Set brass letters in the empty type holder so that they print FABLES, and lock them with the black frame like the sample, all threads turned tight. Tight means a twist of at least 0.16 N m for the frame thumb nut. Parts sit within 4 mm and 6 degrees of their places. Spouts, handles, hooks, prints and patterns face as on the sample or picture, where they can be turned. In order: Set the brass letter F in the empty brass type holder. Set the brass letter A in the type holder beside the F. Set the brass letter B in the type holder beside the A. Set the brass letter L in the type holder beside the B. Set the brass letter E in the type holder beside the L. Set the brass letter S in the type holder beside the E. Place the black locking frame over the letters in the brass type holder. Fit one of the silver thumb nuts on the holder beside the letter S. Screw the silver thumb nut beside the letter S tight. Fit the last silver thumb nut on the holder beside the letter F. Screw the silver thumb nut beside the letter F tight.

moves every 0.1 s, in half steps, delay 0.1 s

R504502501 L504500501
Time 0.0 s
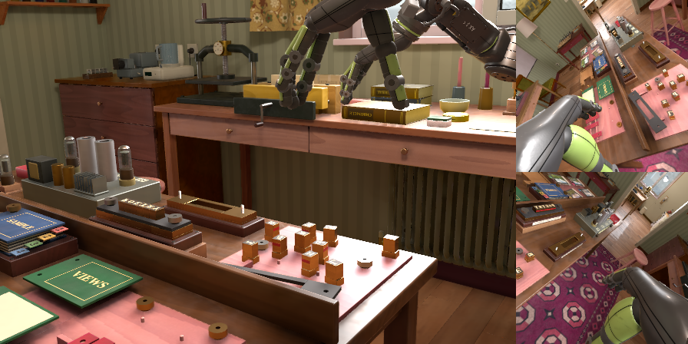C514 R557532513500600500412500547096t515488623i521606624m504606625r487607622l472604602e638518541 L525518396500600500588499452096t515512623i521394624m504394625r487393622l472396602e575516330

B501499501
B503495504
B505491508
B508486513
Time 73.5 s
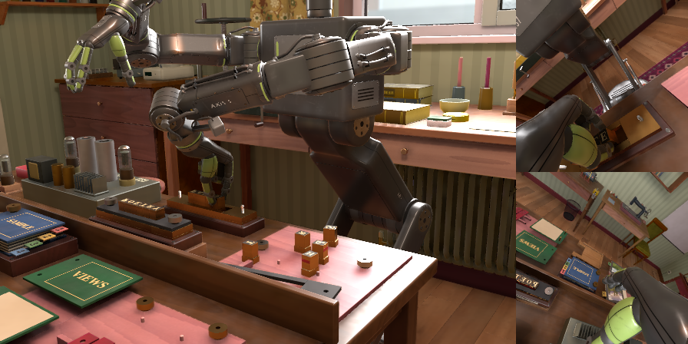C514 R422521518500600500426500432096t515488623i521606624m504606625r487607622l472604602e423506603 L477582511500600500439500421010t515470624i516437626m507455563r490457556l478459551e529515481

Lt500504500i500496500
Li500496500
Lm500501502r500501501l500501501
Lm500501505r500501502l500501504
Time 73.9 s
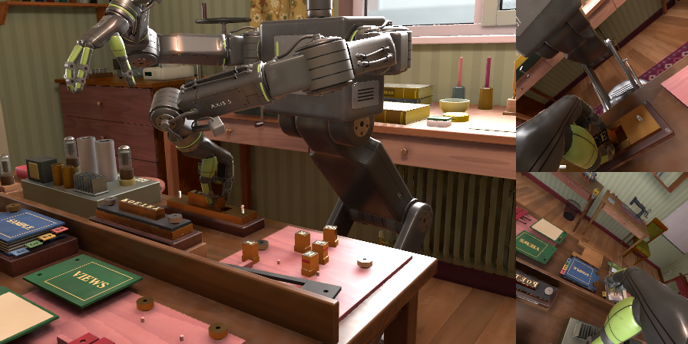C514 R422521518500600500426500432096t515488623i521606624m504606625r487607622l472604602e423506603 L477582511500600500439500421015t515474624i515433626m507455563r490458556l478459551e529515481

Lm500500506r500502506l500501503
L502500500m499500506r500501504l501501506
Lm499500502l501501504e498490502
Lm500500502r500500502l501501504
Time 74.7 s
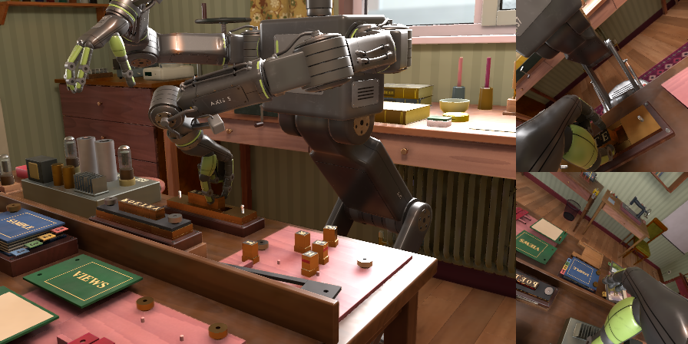C514 R422521518500600500426500432096t515488623i521606624m504606625r487607622l472604602e423506603 L477579511500600500439500421015t515474624i516432626m506456572r490459564l479461559e530513480

L535468478500484500500r500500502
L556474464500468500500m500500502r500500502e576476461
L572484452500446500500e608480453
L581492446500430500500e639490455
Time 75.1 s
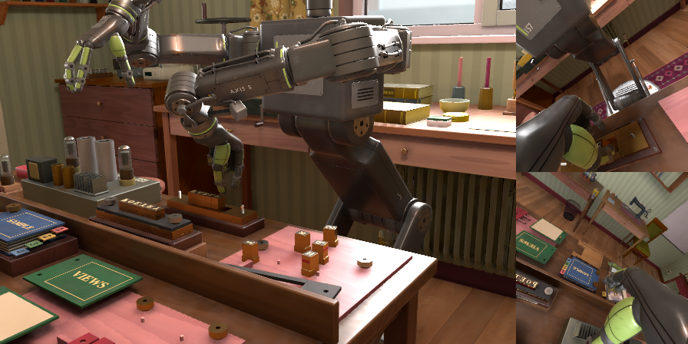C514 R422521518500600500427500432096t515488623i521606624m504606625r487607622l472604602e423507603 L488574503501600500460500409015t515474624i516432626m506456574r490460566l479461559e546509472

L579494446502420502500e649490467
L577500447502416500500e648492483
L574500451500414500500
L574502453500414500500
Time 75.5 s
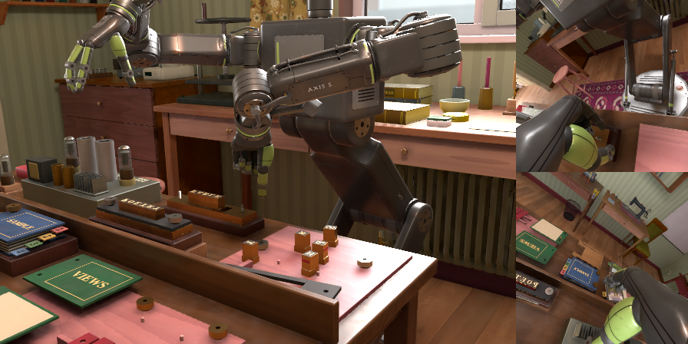C514 R423521517500600500427500432096t515488623i521606624m504606625r487607622l472604602e423507603 L502573493500600500512500401015t515474624i516432626m506456574r490460566l479461559e570508468

L574498451500412500500
L577500449500416500500e635502539
L577500449500420500500
L572502452500432500500
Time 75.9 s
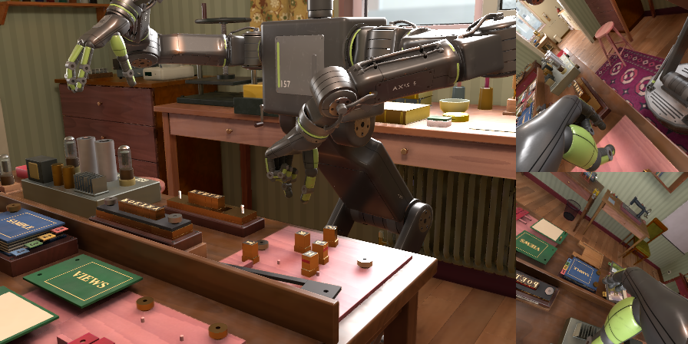C514 R423520517500600500427500432096t515488623i521606624m504606625r487607622l472604602e423506603 L520572480499600500574500432015t515474624i516432626m506456574r490460566l479461559e608509476

L563508459500448498500
L544512470500464500500
L525520484500480500500
L511520494498490498500
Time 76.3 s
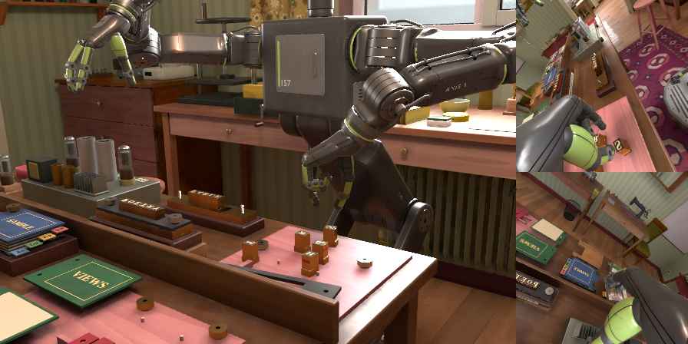C514 R423521517500600500426500432096t515488623i521606624m504606625r487607622l472604602e423506603 L530575473499600500590501456015t515474624i516432626m506456574r490460566l479461559e620512483

L504510499
L502502502500500500500
hold
hold
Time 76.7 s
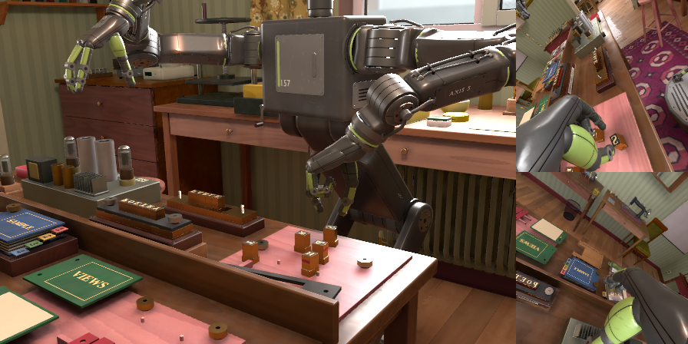C514 R422521517500600500426500432096t515488623i521606624m504606625r487607622l472604602e423506603 L531576473500600500591500458015t515474624i516432626m506456574r490460566l479461559e621512484

L498516502
L498530502
L498538502
L500536502
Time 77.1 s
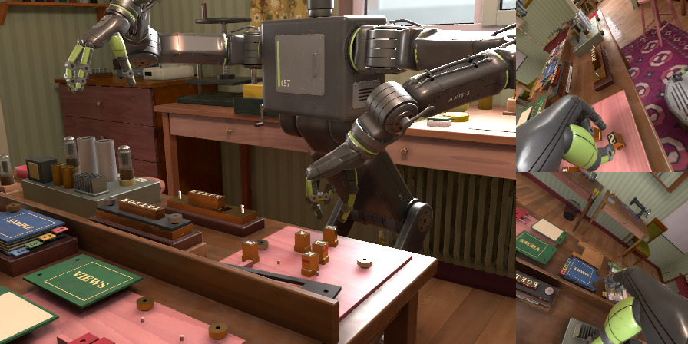C514 R422521517500600500426500432096t515488623i521606624m504606625r487607622l472604602e423506603 L530581472500600500591500458015t515474624i516432626m506456574r490460566l479461559e619512483

L500530502
L500522502
L500514502
hold
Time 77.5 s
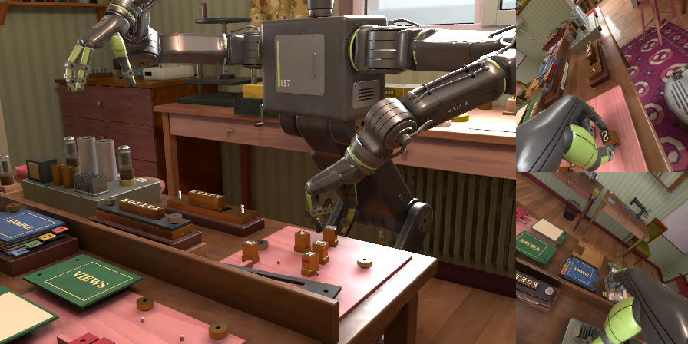C514 R423521517500600500427500432096t515488623i521606624m504606625r487607622l472604602e423506603 L530586472500600500591500458015t515474624i516432626m506456574r490460566l479461559e618513482

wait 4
L499500504
hold
hold
L500500502
hold
Lt500495500i500506500
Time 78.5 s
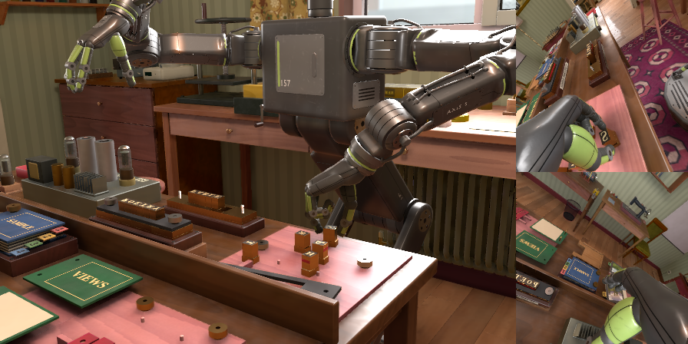C514 R422521517500600500426500432096t515488623i521606624m504606625r487607622l472604602e423506603 L530586473500600500591500458015t515474624i516432626m506456574r490460566l479461559e618513482

hold
Lt500495500i500506500
Lt500500499i500502500
Lt500496499i500506498m500501499r500500499
Lt500491498i501510497m500500497r500500497l501500498
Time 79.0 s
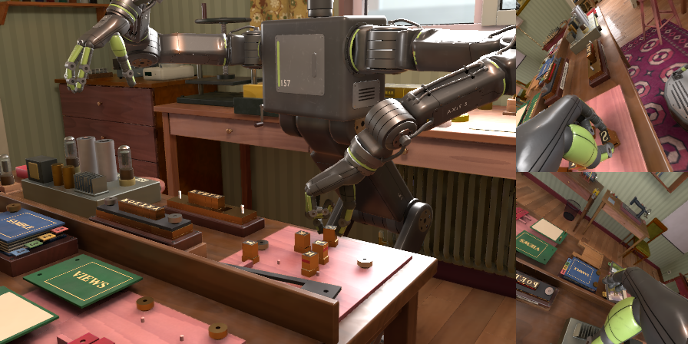C514 R422521517500600500426500432096t515488623i521606624m504606625r487607622l472604602e423506603 L530586473500600500591500458010t515471624i515437626m506456574r490460566l479461559e618513482

Lt501490498
Lm500500497r500500497l501500497
Lm500500497r500500497
Lm500500497l501500497
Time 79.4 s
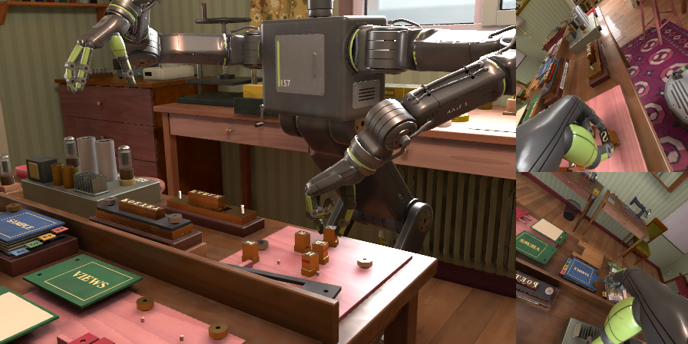C514 R422521517500600500426500432096t515488623i521606624m504606625r487607622l472604602e423506603 L530586473500600500591500458008t515470624i515439626m507456571r490460563l479461557e618513482

Lm500500497r500500497
L500498502
L500480502m500500497r500499497l500500498
L499460504
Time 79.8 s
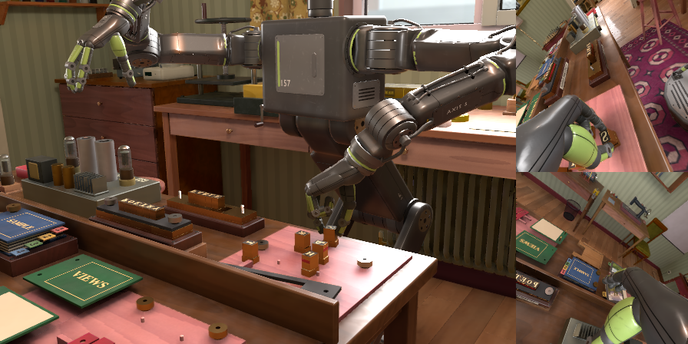C514 R422521517500600500426500432096t515488623i521606624m504606625r487607622l472604602e423506603 L530586473500600500591500458008t515470624i515439626m507456568r490460560l480461554e618513482

L495446507500506500500m500500497r500499498l500499498
L485440514500516500500
L464446528500532500500m500500497r499499498l500499499
Re502496498 L446460541498550500500e432478459
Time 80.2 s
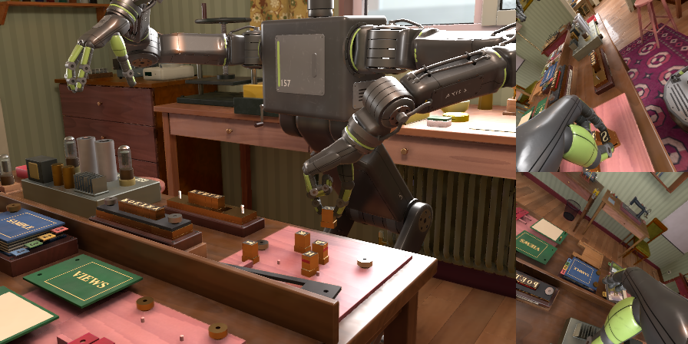C514 R423521517500600500426500432096t515488623i521606624m504606625r487607622l472604602e423506603 L529575474500600500588500453008t515470624i515439626m507456565r490459558l479460552e619512482

L430476548498568500500
L425486551500582500500m500499500r500498499l500499500
L427496554500588498500
L429500554500590500500
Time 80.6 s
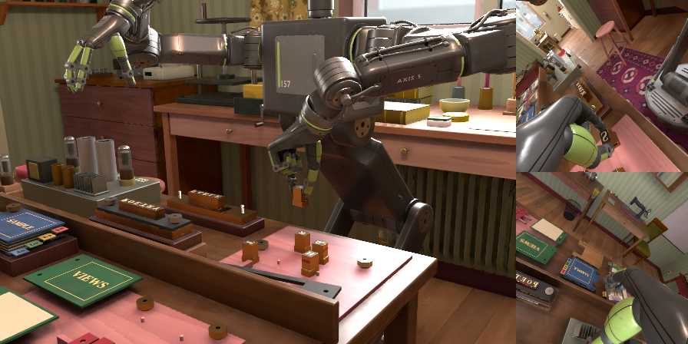C514 R422521517500600500426500432096t515488623i521606624m504606625r487607622l472604602e423506603 L515569483500600500557500418009t515470624i515439626m507455563r490458556l478460551e599508472

L431500554500590500500e351488482
L429500552500590500500
L427502554498586500500
L427504556500582500500e355504526
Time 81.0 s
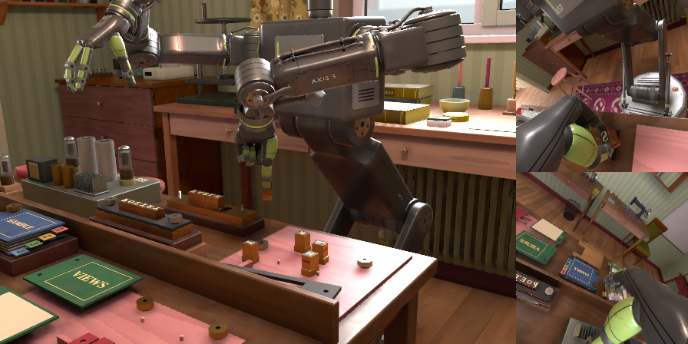C514 R422521517500600500426500432096t515488623i521606624m504606625r487607622l472604602e423506603 L498569495500600500485500401009t515470624i515439626m507455563r490457556l478459551e560507469

L429504552500568502500e371498535
L439508546500552502500e397500538
L457510535498534500500e425504533
L471506523498520500500e449502525
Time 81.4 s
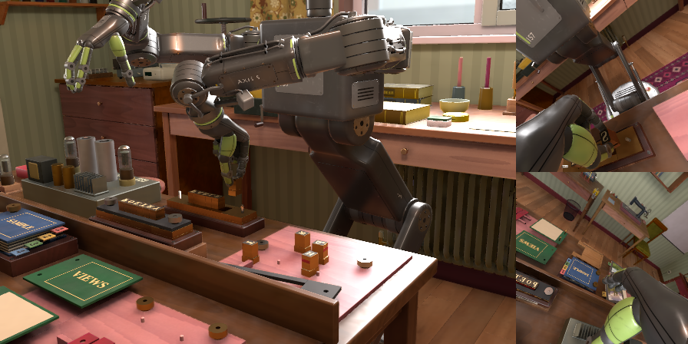C514 R422521518500600500426500432096t515488623i521606624m504606625r487607622l472604602e423506603 L484570505500600500442500418009t515470624i515439626m507455563r490457556l478459551e537507476

L486504512
L497502504
hold
hold
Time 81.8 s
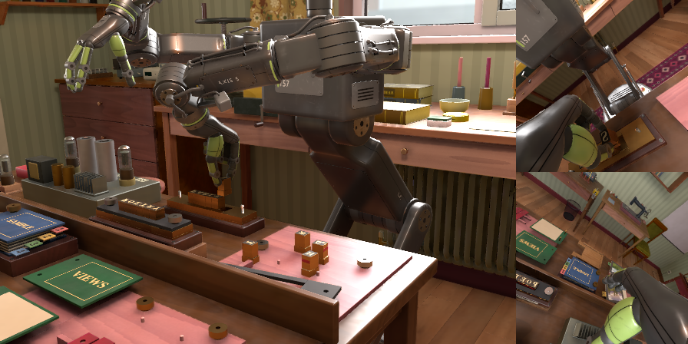C514 R422521518500600500426500432096t515488623i521606624m504606625r487607622l472604602e423506603 L481571508500600500438500422009t515470624i515439626m507455563r490457556l478459551e534508478

hold
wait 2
L504502501
hold
hold
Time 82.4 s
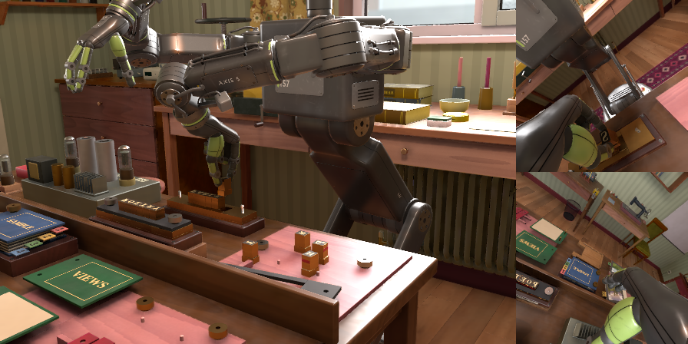C514 R422521518500600500426500432096t515488623i521606624m504606625r487607622l472604602e423506603 L481571507500600499438500422009t515470624i515439626m507455563r490457556l478459551e534508478

hold
L499518504
L497532506502500498500
L497536506
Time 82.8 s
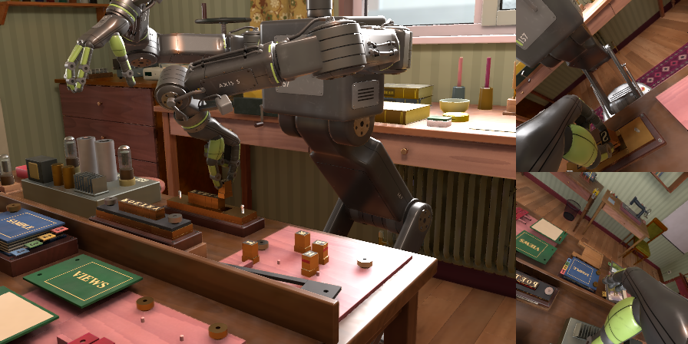C514 R422521518500600500426500432096t515488623i521606624m504606625r487607622l472604602e423506603 L481574508501600500438500422009t515470624i515439626m507455563r490457556l478459551e534510478

L499530504
L502524502
L502520500
L502520500
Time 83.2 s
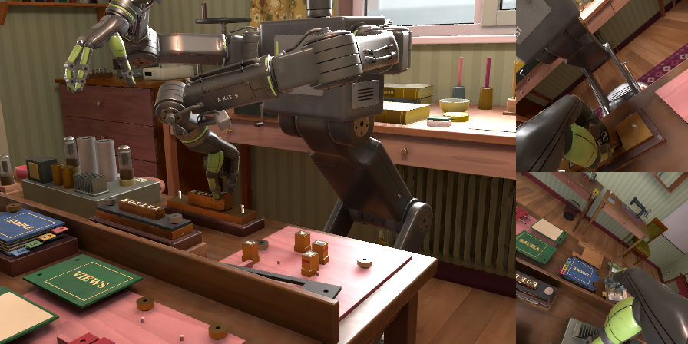C514 R422521518500600500426500432096t515488623i521606624m504606625r487607622l472604602e423506603 L481579508501600501438501422009t515470624i515439626m507455563r490457556l478459551e533513479

L502518500
hold
hold
L502502502
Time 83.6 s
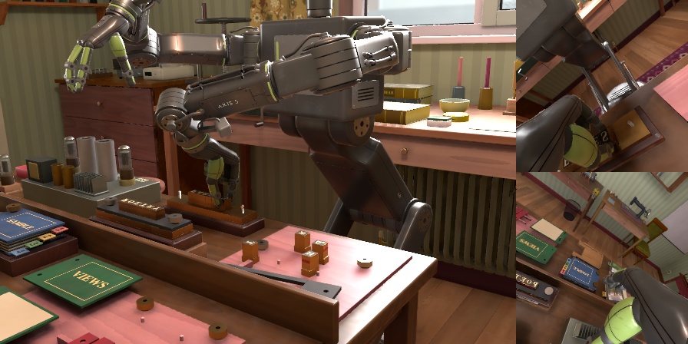C514 R422521518500600500426500432096t515488623i521606624m504606625r487607622l472604602e423506603 L481582508501600501438501422009t515470624i515439626m507455563r490457556l478459551e532515479

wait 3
Lt500495499i501504499
Lt500501500i500501500
Lt500502500i500498500
Lt500504500i499496500
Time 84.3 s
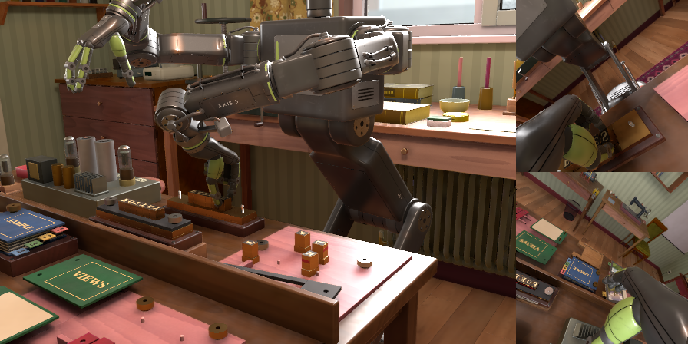C514 R422521518500600500426500432096t515488623i521606624m504606625r487607622l472604602e423506603 L481582508501600501438501422011t515472625i515437626m507455563r490457556l478459551e532515479

Lt500510500i499488500m500500502r500501502l500500502
Lt500511500i500487500m500502506r500502505l500501504
Lt500506500i500492500m500501504r500501504l500501503
Lm499500506r500503504l501502503
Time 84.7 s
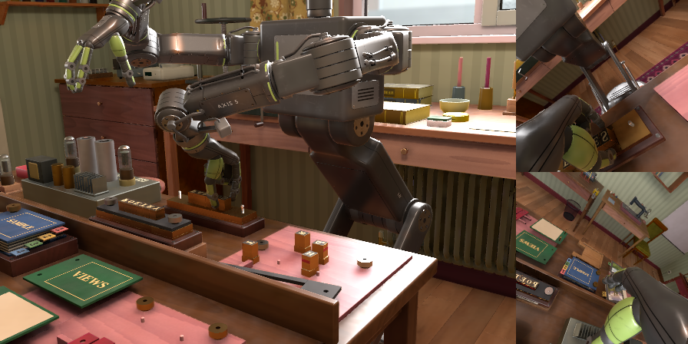C514 R422521518500600500426500432096t515488623i521606624m504606625r487607622l472604602e423506603 L481582508501600501438501422026t515481625i515426626m507456567r490458559l478460554e532515479

Lm499500506r500502504l501501503
Ll501501503
Lm500500502r500500502
L502500500m500500502r500500502l500500502
hold
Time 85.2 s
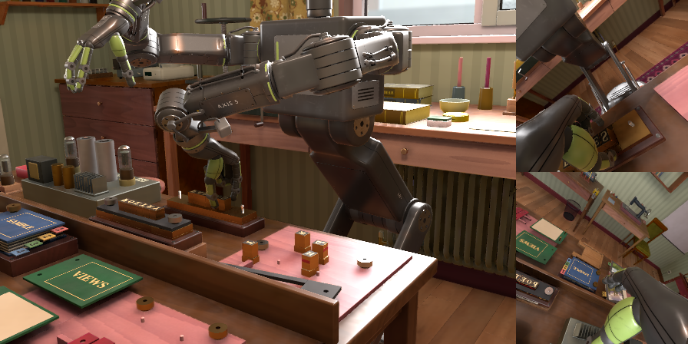C514 R422521518500600500426500432096t515488623i521606624m504606625r487607622l472604602e423506603 L481582508501600501438501422026t515482625i515424626m506456574r490460565l479461559e532515479

L502498500m500500501r500500502
L502492500e496484501
L502482502
L502472502
L502462502
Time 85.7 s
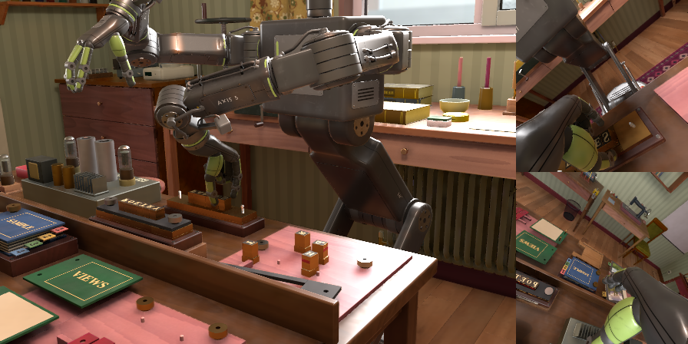C514 R422521518500600500426500432096t515488623i521606624m504606625r487607622l472604602e423506603 L481579508501600500438501422026t515482625i515424626m506456574r490460566l478461559e533512479

L502460500
L502470500500500502500
L502484500
hold
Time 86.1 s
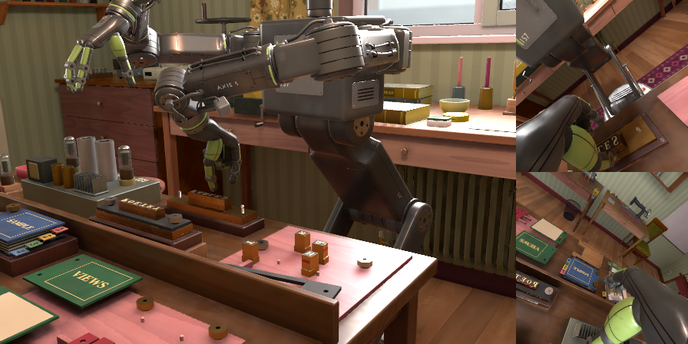C514 R422521518500600500426500432096t515488623i521606624m504606625r487607622l472604602e423506603 L481572508500600500438500422026t515482625i515424626m506456574r490460566l478461559e534509478

hold
hold
Lt500501500i500499500m500500501
Lt500507501i501491501m500499512
Lt500518501i502481501m499490532
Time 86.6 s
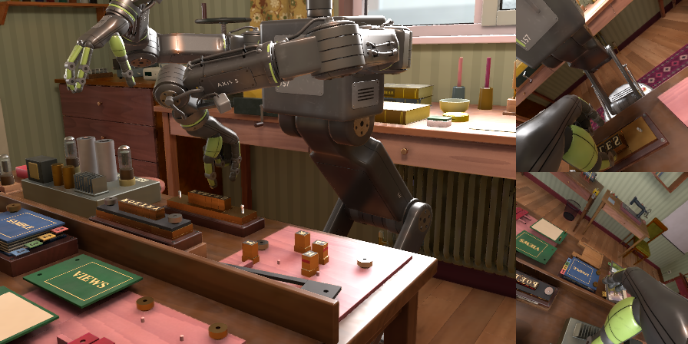C514 R422521518500600500426500432096t515488623i521606624m504606625r487607622l472604602e423506603 L481571508500600500438500422027t515482625i515423626m506457575r490460566l478461559e534509478

Lt500525499i505478499m499463546
Lt500523497i505482497m499442536
Li506488498m501455517
Lm501472502
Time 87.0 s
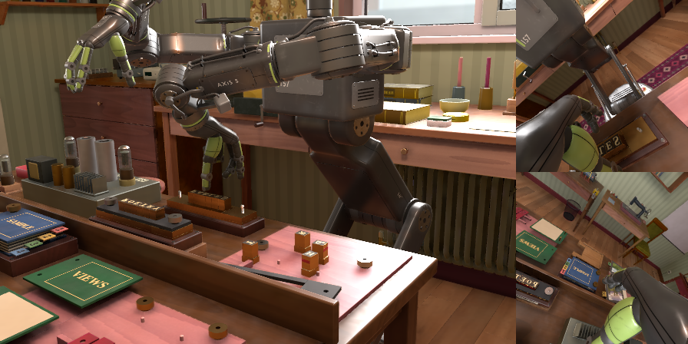C514 R422521518500600500426500432096t515488623i521606624m504606625r487607622l472604602e423506603 L481571508500600500438500422080t515506624i519401626m505422623r490460566l478461559e534509478

Lm501489500
Li501499500
hold
hold
